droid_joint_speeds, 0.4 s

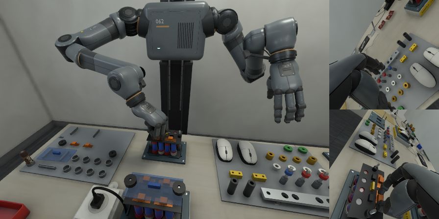R joints 49 58 -69 119 64 -45 4, 493 -39 840, -1 0 -100, 39 92 0, 4, tips 17 32 124, 25 59 125, 6 45 66, -13 42 59. L joints -3 38 2 139 25 -103 10, 438 346 946, -13 27 -96, -98 11 16, 96, tips 17 13 122, 29 -106 123, 6 -107 125, -18 -107 121. Torso joints 637. Base. Camera 885 39 1190, -85 -10 -52, -11 99 -2

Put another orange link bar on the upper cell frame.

[0.00, 0.01, 0.00, 0.01, 0.00, 0.00, 0.00, 0.93, -0.003, -0.018, 0.003, 0.000, 0.018, 0.006, 0.000, 0.000, 0.000, 0.000, 0.000, 0.000, 0.00, 0.00, 0.00, 0.00, 0.00, 0.00, 0.00, 0.00, 0.000, 0.000, 0.000, 0.000, 0.000, 0.000, 0.000, 0.000, 0.000, 0.000, 0.000, 0.000, 0.000, 0.000, 0.000, 0.000]
